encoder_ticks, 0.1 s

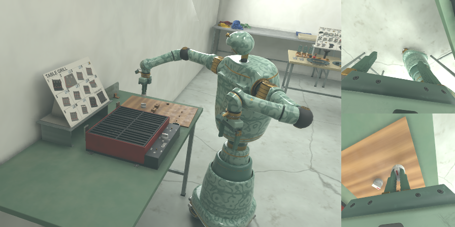R joints 105 75 -118 70 123 -82 64, 447 -600 82, 2 -1 -100, -74 -67 -1, 11. L joints 111 83 -93 119 137 -121 79, 385 400 234, 1 0 -100, 1 -100 0, 110. Torso joints 306. Base. Camera 1174 1433 925, -39 -82 -42, -92 38 10
3244,2906,701,2850,3442,1118,2781,11,3316,2990,991,3406,3612,672,2944,110,306,0,0,2048

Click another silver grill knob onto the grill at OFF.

3291,2948,711,3021,3399,1062,2933,0,3316,2991,991,3406,3611,672,2944,110,306,0,0,2048
